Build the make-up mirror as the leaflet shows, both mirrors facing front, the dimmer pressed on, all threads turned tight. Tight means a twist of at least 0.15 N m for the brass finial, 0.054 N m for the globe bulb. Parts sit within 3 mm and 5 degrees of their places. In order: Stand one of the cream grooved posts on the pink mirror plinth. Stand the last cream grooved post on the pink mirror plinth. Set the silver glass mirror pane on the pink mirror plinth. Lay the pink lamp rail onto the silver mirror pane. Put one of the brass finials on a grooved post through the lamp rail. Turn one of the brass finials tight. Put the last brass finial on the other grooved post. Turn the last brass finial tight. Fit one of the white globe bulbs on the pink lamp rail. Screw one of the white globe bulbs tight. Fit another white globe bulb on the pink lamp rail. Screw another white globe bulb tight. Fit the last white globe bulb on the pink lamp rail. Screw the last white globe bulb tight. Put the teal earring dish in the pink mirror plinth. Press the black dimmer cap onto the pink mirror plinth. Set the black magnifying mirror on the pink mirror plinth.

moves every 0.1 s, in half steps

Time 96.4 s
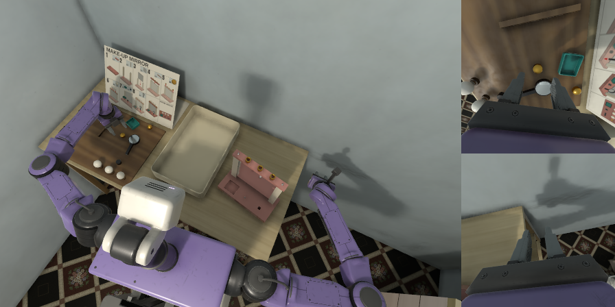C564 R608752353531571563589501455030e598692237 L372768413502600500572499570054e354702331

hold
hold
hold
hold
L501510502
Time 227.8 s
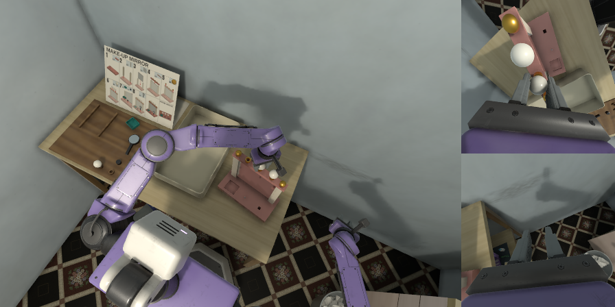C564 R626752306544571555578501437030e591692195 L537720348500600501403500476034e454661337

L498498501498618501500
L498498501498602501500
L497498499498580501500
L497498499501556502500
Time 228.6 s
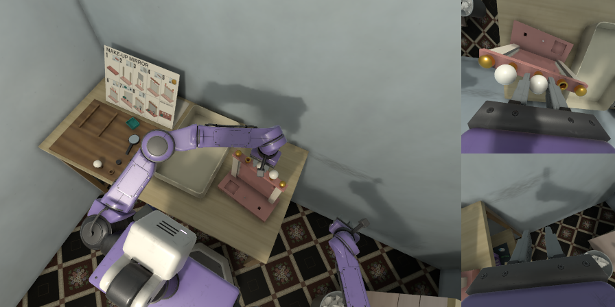C564 R626752306544571555578501437030e591692195 L537720348500600500412500547034e454661337

hold
L499500498500500500511
hold
hold
L498498501
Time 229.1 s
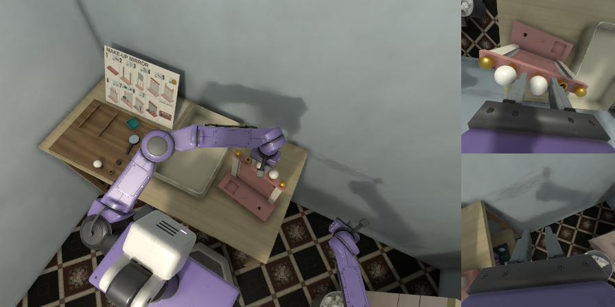C564 R626752306544571555578501437030e591692195 L537720348500600500411500546045e454661337

hold
hold
L500500500
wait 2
L500492500
L500482500
L498464501502500499500
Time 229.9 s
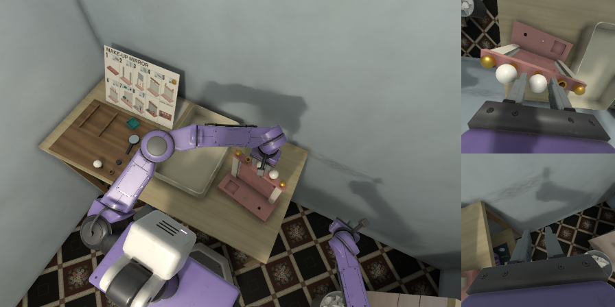C564 R626752306544571555578501437030e591692195 L537718348500600500412500547045e454661337

L493450504505496497506
L482434513513488495500e472454491
L465424524522478490509
L441422543531466482500
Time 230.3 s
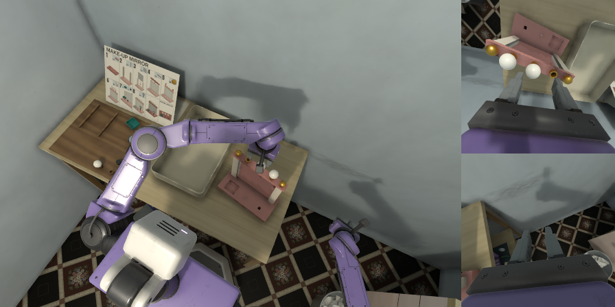C564 R626752306544571555578501437030e591692195 L535708350503600507409500541060e450654335

L420430557539456476505
L397444570541446470500
L384456575539442467500
L373472577532440463500
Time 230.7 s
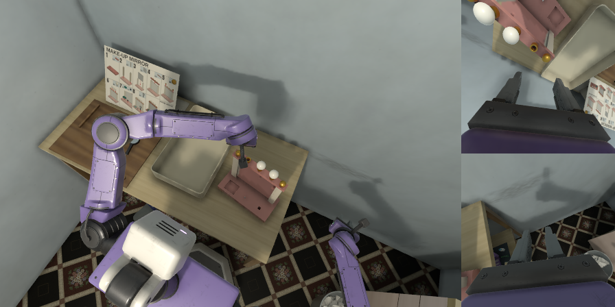C564 R626752306544571555578501437030e591692195 L518698361513594533401509513065e427645338

L370482574527440462500
L366494572519442461500
L364502568515444462500
L363510562510446460500
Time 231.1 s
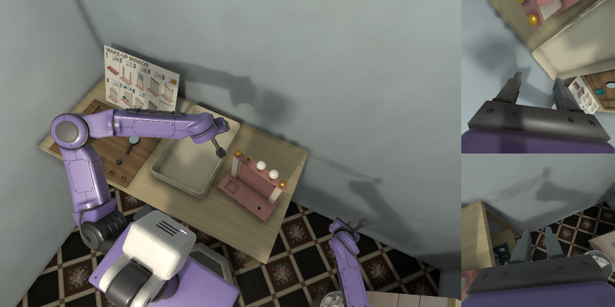C564 R626752306544571555578501437030e591692195 L492695375521583553409536478065e401647339

L361516558507448459500
L359520552502448460500
L358526551499450462500
L357530544494450462500
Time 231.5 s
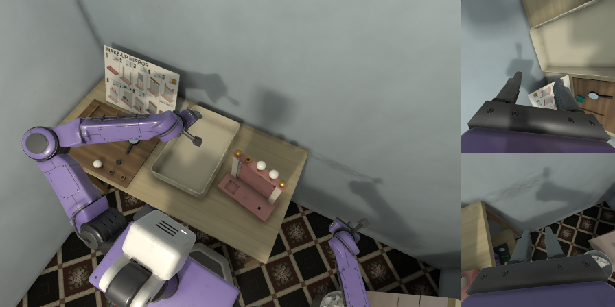C564 R626752306544571555578501437030e591692195 L471698383523577560429555457065e376660335

L358534542492450461500
L357538535490450462500
L355544532485452462500
L355548527482452464500
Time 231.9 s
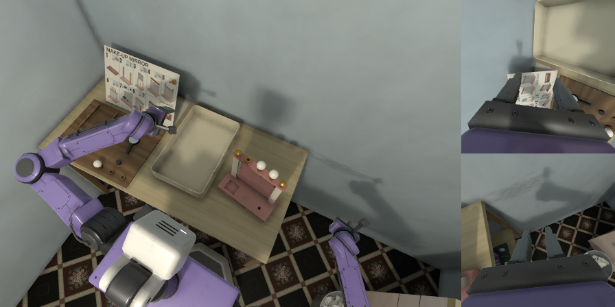C564 R626752306544571555578501437030e591692195 L446704389524574563459566437065e358684325

L355552520480452465500
L356556513478450469500e472620419
L356560506474450471500
L354564498471450473500
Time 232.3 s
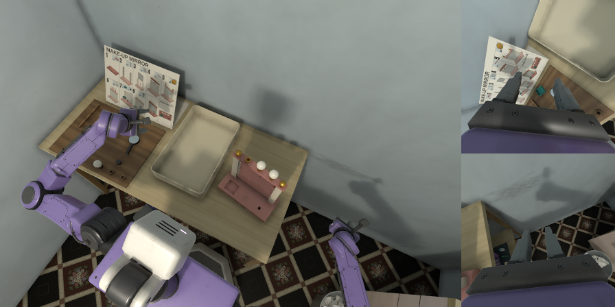C564 R626752306544571555578501437030e591692195 L419715392522578559498561421065e352708310

L356566490469450474500
L358570482468448477500
L362574475465448479500
L364578467462448482500
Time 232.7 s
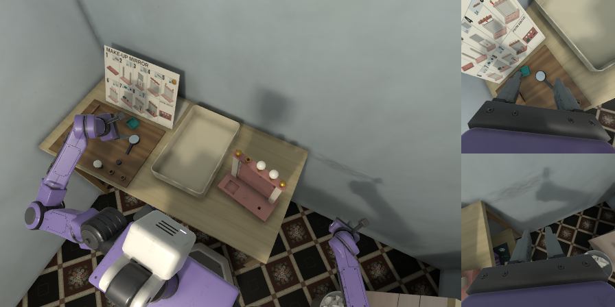C564 R626752306544571555578501437030e591692195 L394727389518585550532543415065e351719297

L366582459460448486500
L371586451458448491500
L375590447456448495500
L382596443453448499500
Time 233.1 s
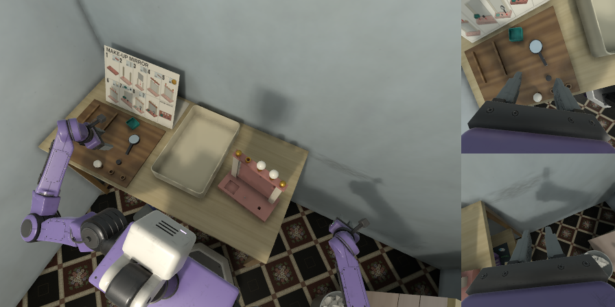C564 R626752306544571555578501437030e591692195 L375739382512593535556523421065e350721287

L390598440452448504500e493486479
L405594446454454508500e492482491
L423584454459460509500
L444566465467470507500
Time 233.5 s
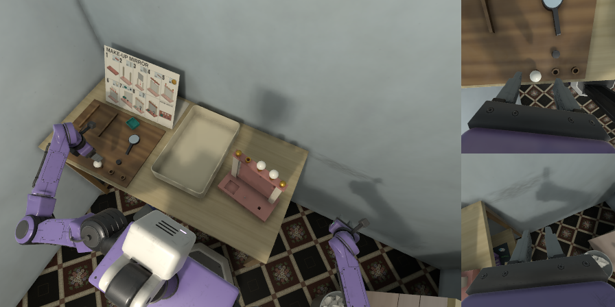C564 R626752306544571555578501437030e591692195 L358756372503599511577505436065e349718285

L464546477476480507500
L480526489487490505500
hold
hold
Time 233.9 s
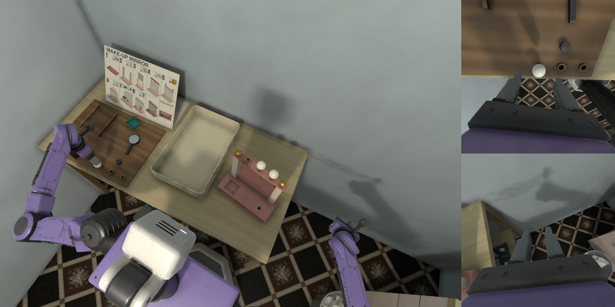C564 R626752306544571555578501437030e591692195 L353762370500600501582501443065e349716286

hold
L502506499
L502516499
L502530499499500498500
L500542500
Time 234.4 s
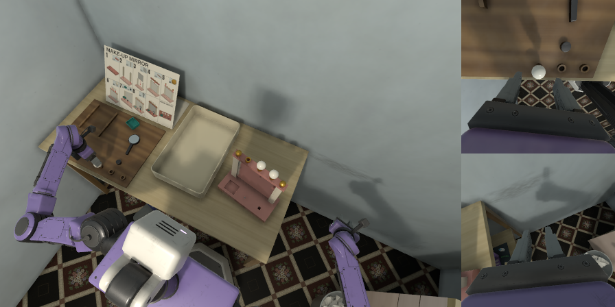C564 R626752306544571555578501437030e591692195 L353765369499600501582501443065e349717286

L500550500497500499500
L500554500
L502548499
L502542499
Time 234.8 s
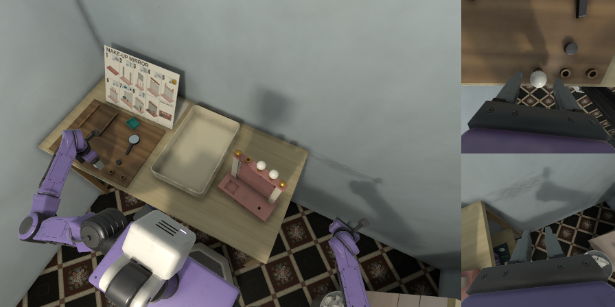C564 R626752306544571555578501437030e591692195 L354775369500600499582500443065e350720286

L500530500
L500520500
hold
hold
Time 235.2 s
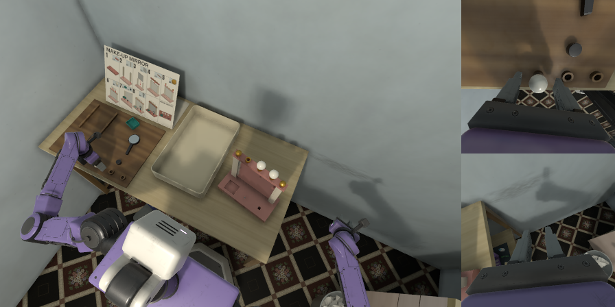C564 R626752306544571555578501437030e591692195 L354778369500600499582500443065e351722286

hold
L500500500500500500467
hold
hold
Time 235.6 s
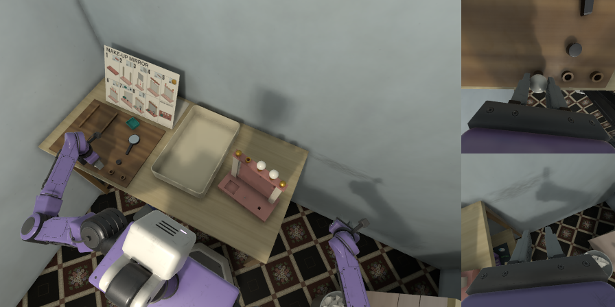C564 R626752306544571555578501437030e591692195 L354778369500600499582500443034e351722286

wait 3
L500494500
L502484499
L505464502503496498500
L514444504505488497500e499498494
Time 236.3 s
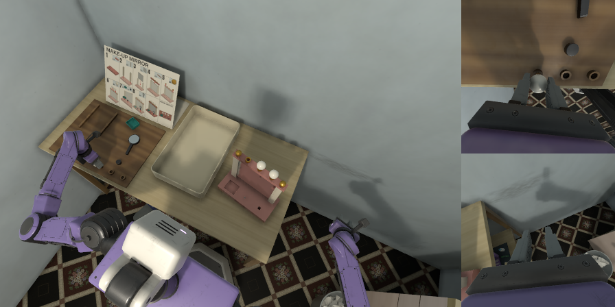C564 R626752306544571555578501437030e591692195 L354774370500600500583500444034e350721286

L528422509511476496500
L546404515517464493500
L567394522522452490500
L587392524524444486500
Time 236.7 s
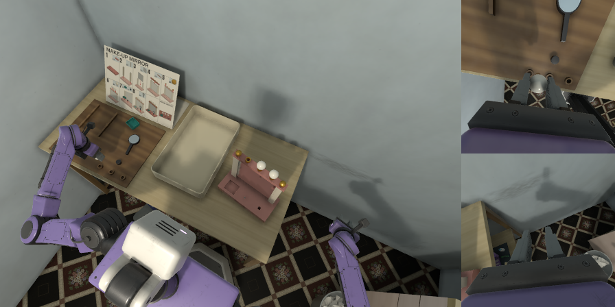C564 R626752306544571555578501437030e591692195 L363758372504599511594501465034e351722285

L603396527524442482500
L612400526521442481500
L620406524519446480500
L625412521517448481500e518514564
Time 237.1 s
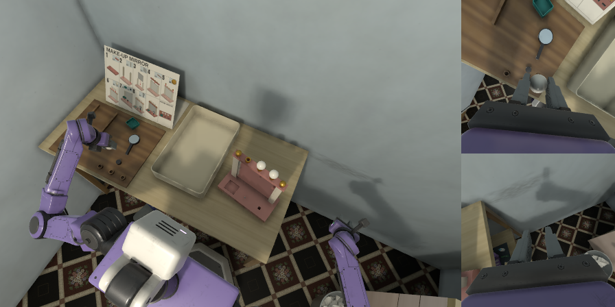C564 R626752306544571555578501437030e591692195 L380742376507597525600494494034e353725291

L627418517514450480500e514502570
L630422514511452480500e503474574
L631426508509454479500e491440574
L634432502506456478500e489414578
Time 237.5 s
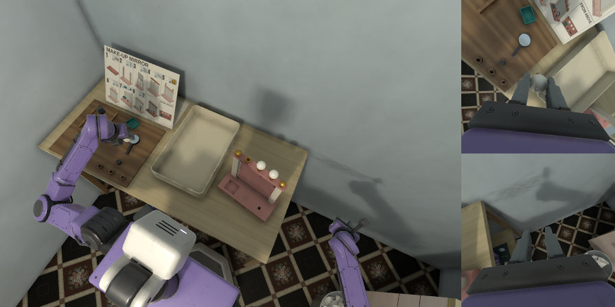C564 R626752306544571555578501437030e591692195 L402728379509593535596482523034e354721303

L637436498504458479500e490388579
L638440493504458479500e501364582
L640442492502458478500e511344581
L643446488499458478500
